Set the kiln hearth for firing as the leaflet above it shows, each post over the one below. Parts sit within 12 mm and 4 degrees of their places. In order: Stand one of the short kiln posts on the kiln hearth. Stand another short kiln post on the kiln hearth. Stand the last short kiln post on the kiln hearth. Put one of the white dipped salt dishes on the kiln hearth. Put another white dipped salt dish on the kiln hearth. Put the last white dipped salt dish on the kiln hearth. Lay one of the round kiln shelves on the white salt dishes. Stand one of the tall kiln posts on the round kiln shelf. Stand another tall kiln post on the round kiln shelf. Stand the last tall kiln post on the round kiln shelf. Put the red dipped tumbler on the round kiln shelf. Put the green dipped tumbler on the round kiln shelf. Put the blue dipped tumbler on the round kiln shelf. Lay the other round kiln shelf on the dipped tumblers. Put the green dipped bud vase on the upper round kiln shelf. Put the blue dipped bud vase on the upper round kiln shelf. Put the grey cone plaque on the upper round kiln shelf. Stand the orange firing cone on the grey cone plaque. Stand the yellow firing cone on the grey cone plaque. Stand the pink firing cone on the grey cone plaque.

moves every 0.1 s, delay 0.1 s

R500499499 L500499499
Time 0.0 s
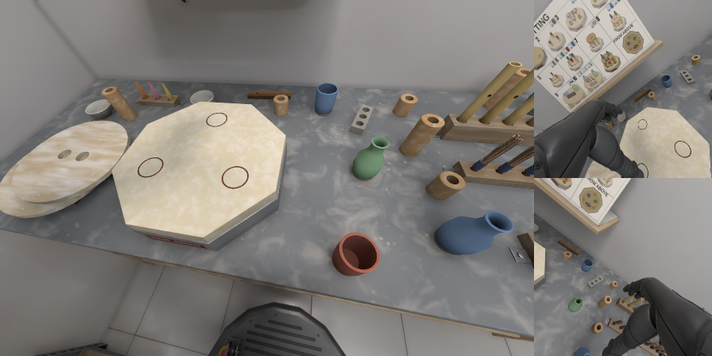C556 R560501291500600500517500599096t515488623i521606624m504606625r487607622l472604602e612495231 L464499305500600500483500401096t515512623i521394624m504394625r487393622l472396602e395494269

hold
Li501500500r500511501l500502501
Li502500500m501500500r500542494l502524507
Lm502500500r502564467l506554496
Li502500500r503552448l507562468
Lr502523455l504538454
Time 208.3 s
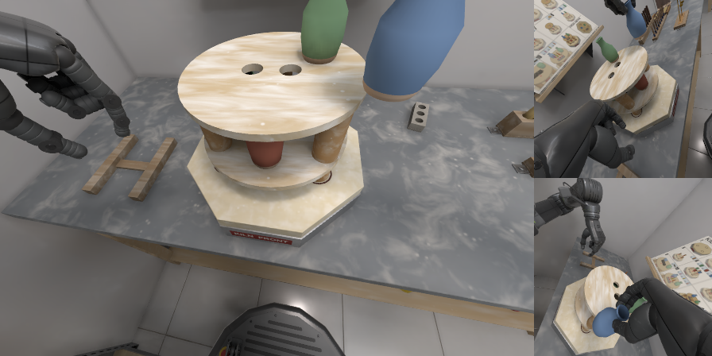C555 R521498291491599506420489559017t516529624i524562625m506561625r490542556l478542551e605500248 L447530287500600500424500435019t515477624i515429626m507456574r490460566l478461559e368526254

R456487533500502499500t499512497r500501500e453480522
R457489534500502499500e451484521
R458492536500502500500e450489522
R459495538500502500500e448493520
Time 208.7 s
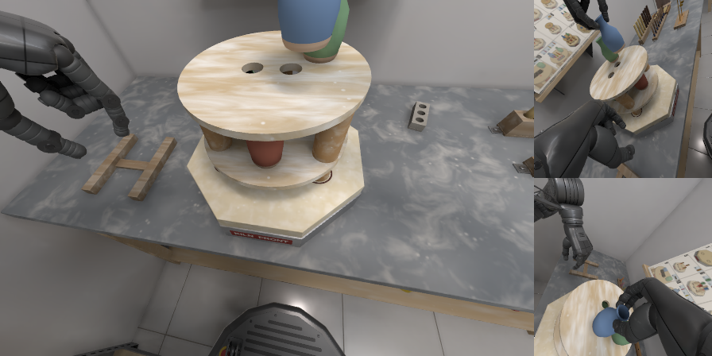C556 R505494303493600505421491561017t515529624i524562625m506561625r490543556l478542551e586491257 L447530287500600500424500435019t515477624i515429626m507456574r490460566l478461559e368526253

R461501539e448497519
R465509538500502499500
R470513535
R479518525
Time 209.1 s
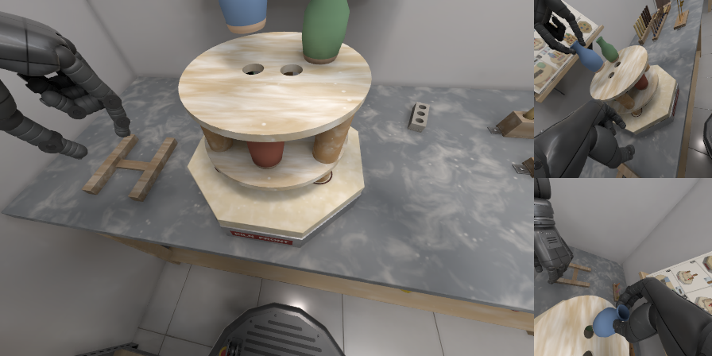C555 R488495321494600504423493563017t515529624i524562625m506561625r490543556l478542551e566490264 L447530287500600500424500435019t515477624i515429626m507456574r490460566l478461559e368526253

R489519514501501500500
R497513505
R500504500
hold
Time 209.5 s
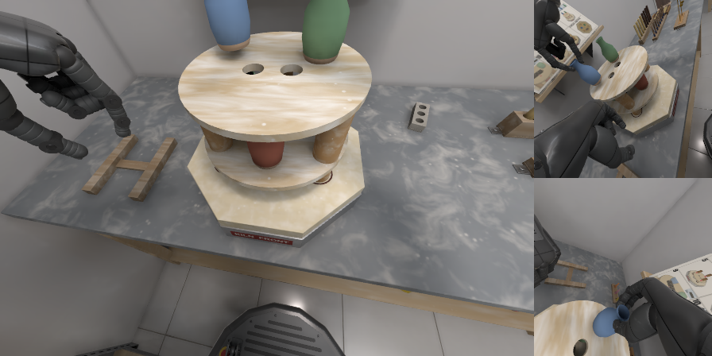C556 R483502326495600505423493564017t514529624i524562625m506561625r490543556l478542551e559493268 L447530287500600500424500435019t515477624i515429626m507456574r490460566l478461559e368526253

Rt502511497m500494498
hold
hold
hold
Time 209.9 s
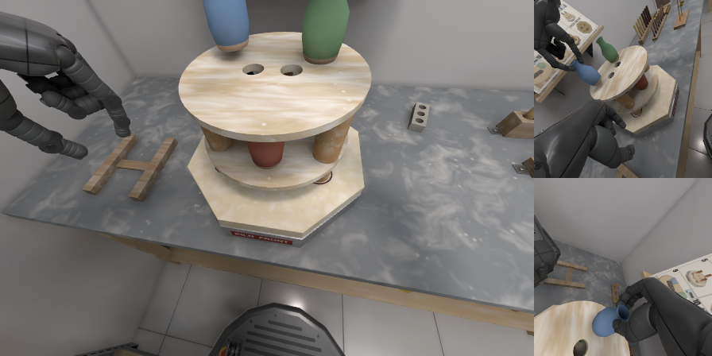C555 R483502326495600505423493564017t515529624i524562625m506561625r490543556l478542551e559493268 L447530287500600500424500435019t515477624i515429626m507456574r490460566l478461559e368526253

R503499498
hold
hold
hold
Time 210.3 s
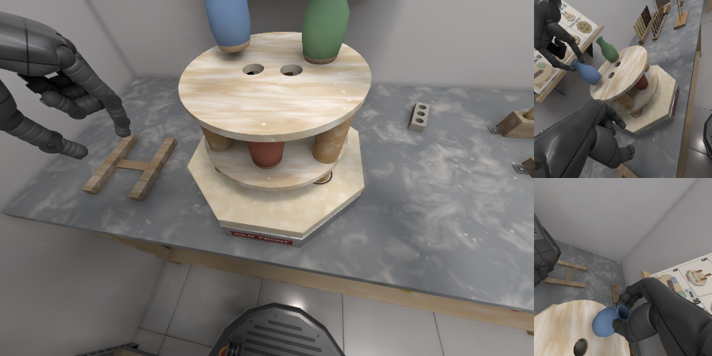C555 R483502326494600505423493564017t516529624i524562625m506561625r490543556l478542551e560494268 L447530287500600500424500435019t515477624i515429626m507456574r490460566l478461559e368526253

R501500498501500501500
R502502497503500503500
R502505497503500503500
R502507497502500502500
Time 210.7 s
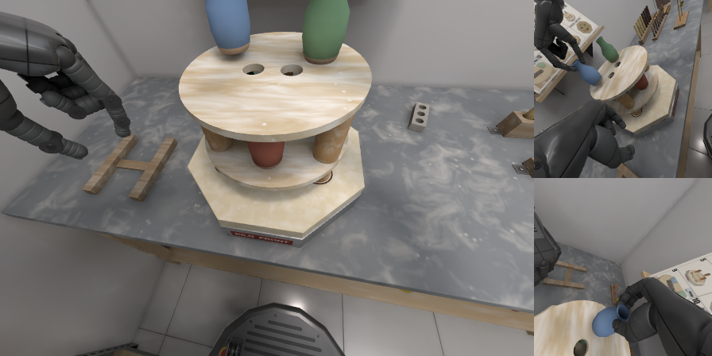C555 R483503326492599507423489563017t516529624i524562625m506561625r490543556l478542551e562494268 L447530287501600500424500435019t515477624i515429626m507456574r490460566l478461559e368526253

R500505497501500501500
hold
hold
Rt500512497
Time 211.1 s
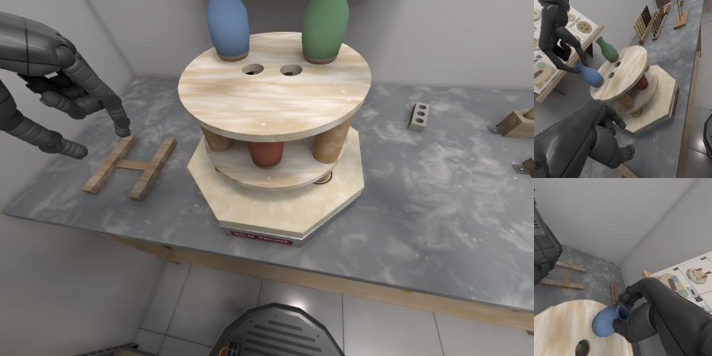C556 R483505326491599508424488563017t516529624i524562625m506561625r490543556l478542551e565495268 L447530287500600500424500435019t515477624i515429626m507456574r490460566l478461559e368526253

hold
Rt500506499i500498500m500497499
R501499499t501500500i500499500m500499500
Rt500499500i500501500m500501500
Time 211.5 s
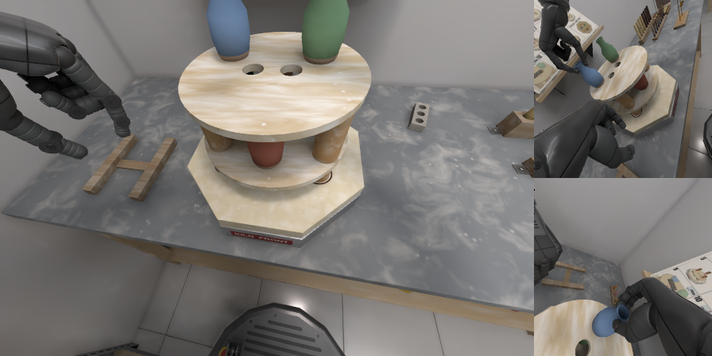C556 R483505326491599508424488563018t515529625i524562625m506561625r490543556l478542551e565495269 L447530287500600500424500435019t515477624i515429626m507456574r490460566l478461559e368526253

Rt500499500i500502500m500502500
R501499498t500499500i500503500m500503500
Rt500498500i500503500m500503500
Rt500492500i500508500m500510500r500498503l500500502
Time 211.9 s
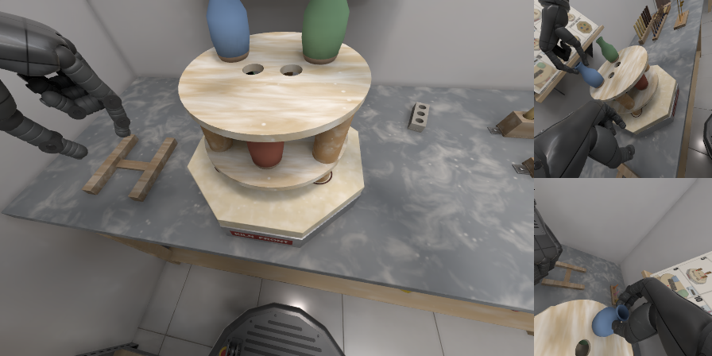C555 R483505326491599508424488563022t516527625i524564625m506564626r490543556l478542551e565495269 L447530287500600500424500435019t515477624i515429626m507456574r490460566l478461559e368526253

Rt500488500i500513500m500514500r500497504l500499503
Rt500487500i500514500m500515500r500498507l501498506
Ri500510500
Rr500500504l500500503
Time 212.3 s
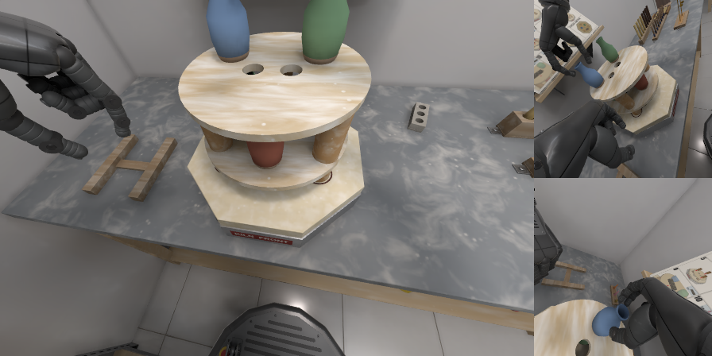C555 R483505326491599508424488563049t516515625i524578625m506579626r490540562l478540556e565495269 L447530287500600500424500435019t515477624i515429626m507456574r490460566l478461559e368526253

Rr500500502l500500502
Rr500500502l500500502
Rr500500502l501499502
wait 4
R501494499
R501484499
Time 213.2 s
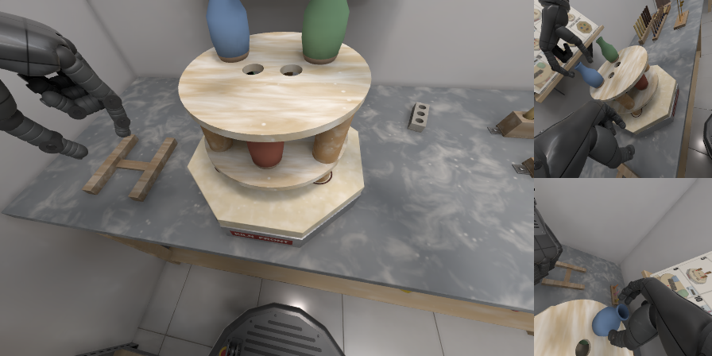C555 R483505326491599508424488563055t516512625i524581625m506581626r490540566l479539559e565495269 L447530287500600500424500435019t515477624i515429626m507456574r490460566l478461559e368526253

R502472496501503500500e488486492
R505463492501507501500e488480487
R513463482500512502500e502478481
R524474470500517502500e524480476
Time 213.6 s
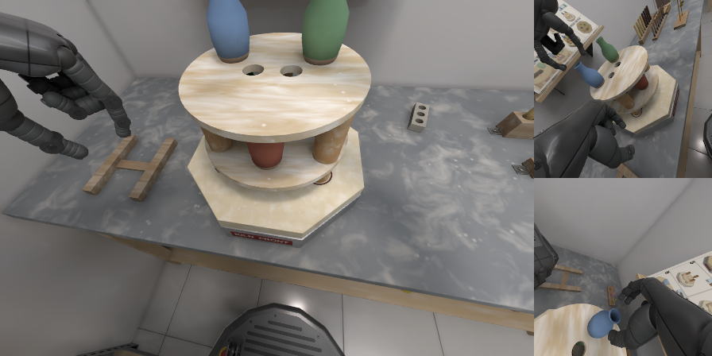C555 R484498325491599509425487565055t516512625i524581625m506581626r490540566l479539559e562491265 L447530287500600500424500435019t515477624i515429626m507456574r490460566l478461559e368526253

R534489461500519502500e543485473
R540505458500520503500e551497477
R541518463500520503500e550509484
R540524469500520503500e545514487
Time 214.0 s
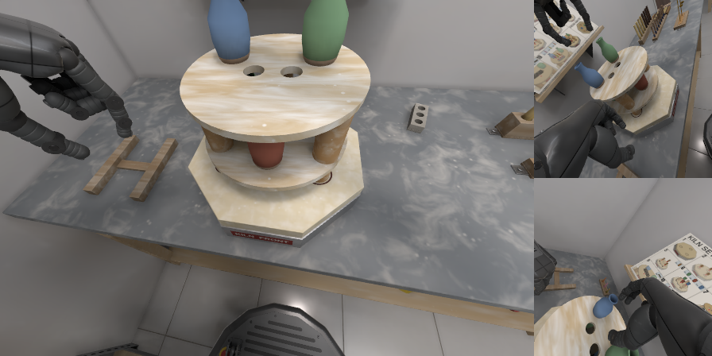C555 R496491312490599512446484582055t516512625i524581625m506581626r490540566l479539559e577485256 L448530287500600500424500435019t515477624i515429626m507456574r490460566l478461559e368527254

R540527473500520502500e541513485
R540530476500520502500e537517489
R540531481500520502500e533517489
R539533487499520503500
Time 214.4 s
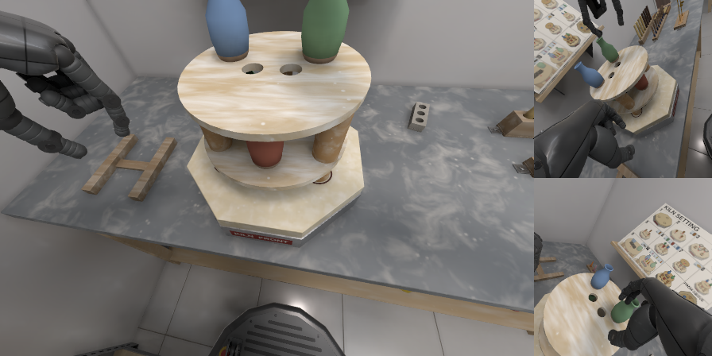C556 R510500302490598515468482593055t516512625i524581625m506581626r490540566l479539559e594490250 L447530287501600500424500435019t515477624i515429626m507456574r490460566l478461559e368526253

R538533492499521503500
R538534496499521502500
R537533500500520502500
R535531503500520502500
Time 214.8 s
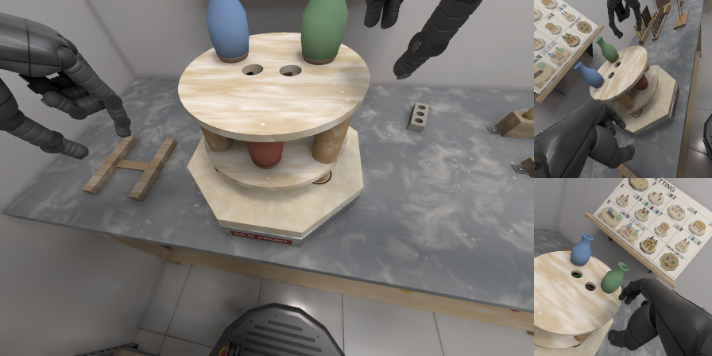C555 R527515298491598519500481598055t516512625i524581625m506581626r490540566l479539559e605497245 L447530287501600500424500435019t515477624i515429626m507456574r490460566l478461559e367527254

R534530506500520502500e514511492
R533530508500520502500e511510494
R526523507500516502500
R514512504
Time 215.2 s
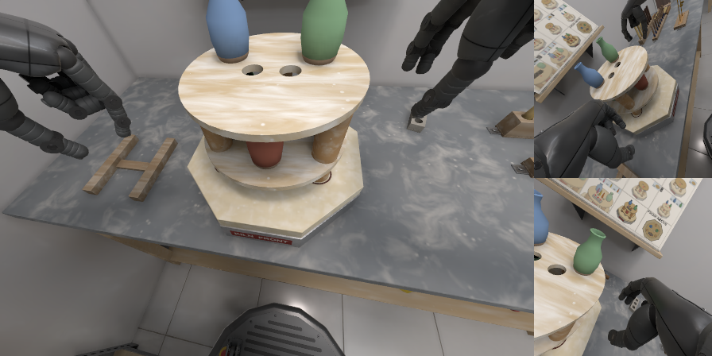C555 R539527300493598521524482595055t516512625i524581625m506581626r490540566l479539559e611502242 L447530288501600500424500435019t515477624i515429626m507456574r490460566l478461559e367527254

hold
hold
hold
hold
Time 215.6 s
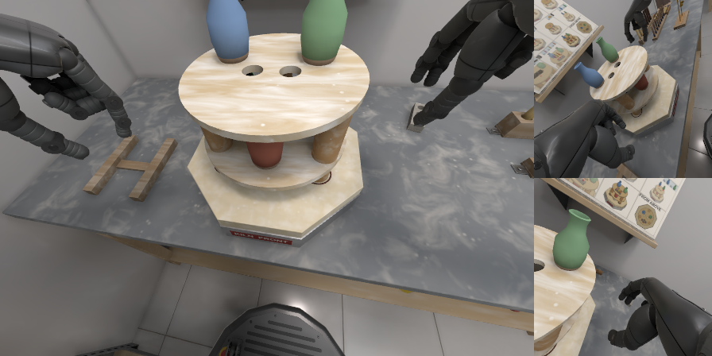C555 R544532302493597521534482592055t516512625i524581625m506581626r490540566l479539559e612504242 L447530288500600500424500435019t515477624i515429626m507456574r490460566l478461559e367527254

hold
R500498499
hold
R500499499
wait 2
R512510505500508501500
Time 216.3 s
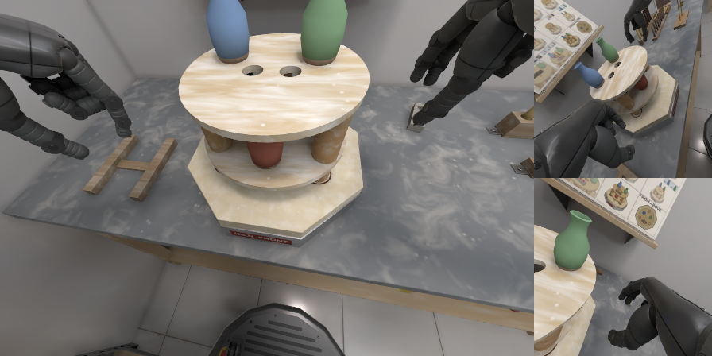C555 R544532302494597521534482592055t516512625i524581625m506581626r490540566l479539559e612503242 L447530288500600500424500435019t515477624i515429626m507456574r490460566l478461559e367527254

R523520512500516502500
R530527517500521503500
R529525518501520503500
R528524518501521502500
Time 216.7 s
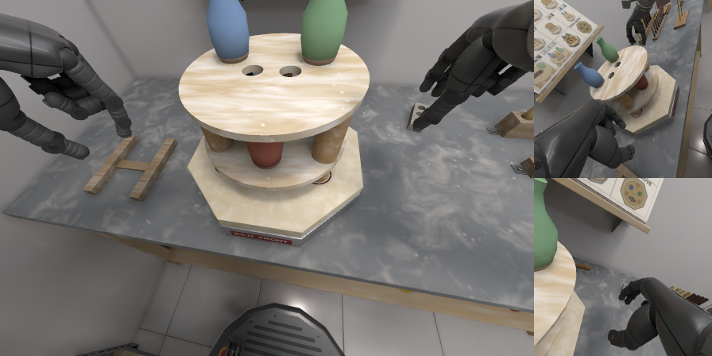C555 R552539308495597522553483583055t516512625i524581625m506581626r490540566l479539559e613506243 L447530288500600500424500435019t515477624i515429626m507456574r490460566l478461559e367527254

R526522519501520502500e498506508
R525522520500520502500
R525521521500520503500
R524520522501521503500
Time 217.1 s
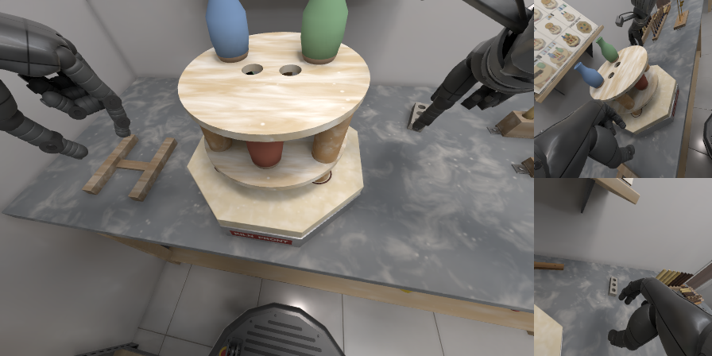C555 R563549316498597524574485565055t516512625i524581625m506581626r490540566l479539559e613510246 L447530287500600500424500435019t515477624i515429626m507456574r490460566l478461559e367527253

R523519522501520502500
R522518523501520502500
R521516523500520503500
R521516523500520503500
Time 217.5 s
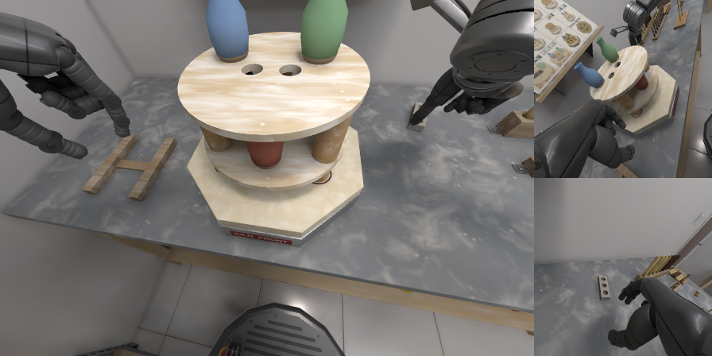C555 R572556326501597525590488542055t516512625i524581625m506581626r490540566l479539559e610514252 L447530287500600500424500435019t515477624i515429626m507456574r490460566l478461559e367527253

R520515523500520502500e486506518
R518514522501519502500
R516512521501519502500
R516512520501519502500
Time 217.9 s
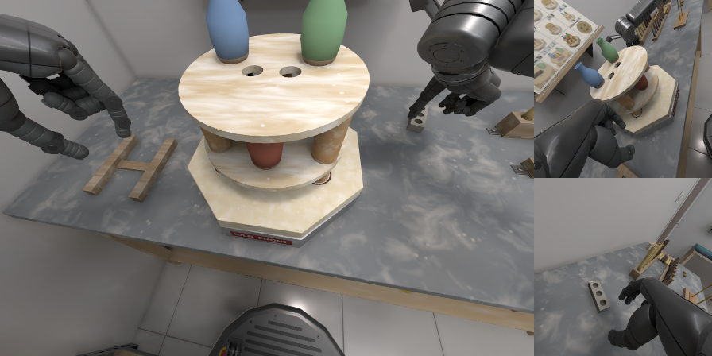C555 R579563335505597524598492516055t516512625i524581625m506581626r490540566l479539559e605517259 L447530287500600500424500435019t515477624i515429626m507456574r490460566l478461559e367527253

R515511521501519502500
R515510521501519503500
R514509520501519503500
R513508518500519502500
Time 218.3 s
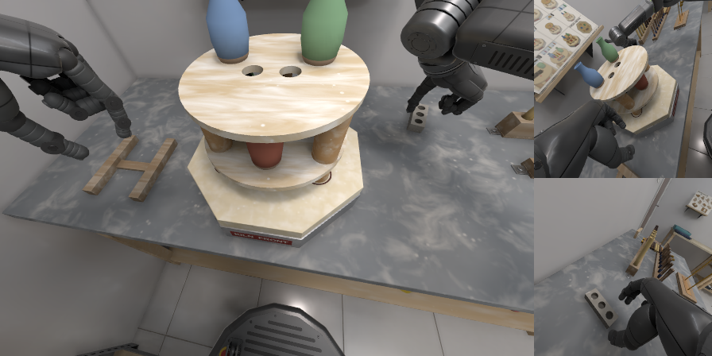C555 R586568344507597523599495489055t516512625i524581625m506581626r490540566l479539559e598521267 L447530287500600500424500435019t515477624i515429626m507456574r490460566l478461559e367527253

R512507517500519502500
R510506515501519502500
R508505511501518502500
R505502507501514502500
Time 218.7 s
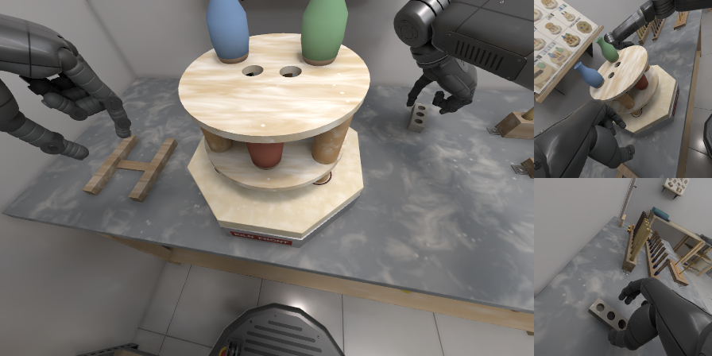C555 R590571351510597521593498463055t516512625i524581625m506581626r490540566l479539559e587526275 L447530287500600500424500435019t515477624i515429626m507456574r490460566l478461559e367527253

R503501503501510501500
R502499500501506501500
R501499499500503500500
hold
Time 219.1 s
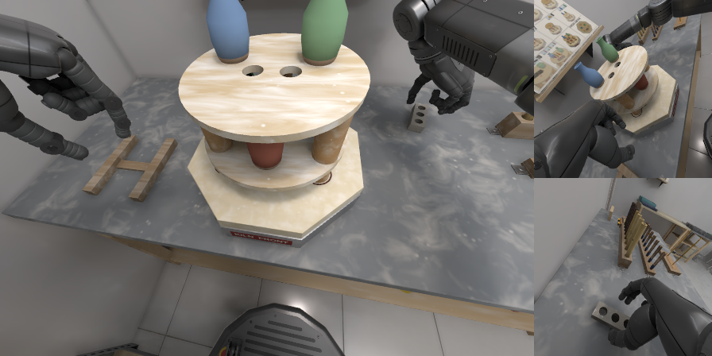C555 R591571353511597520587501451055t516512625i524581625m506581626r490540566l479539559e580528278 L447530287500600500424500435019t515477624i515429626m507456574r490460566l478461559e367527253

hold
hold
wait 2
R501499498
hold
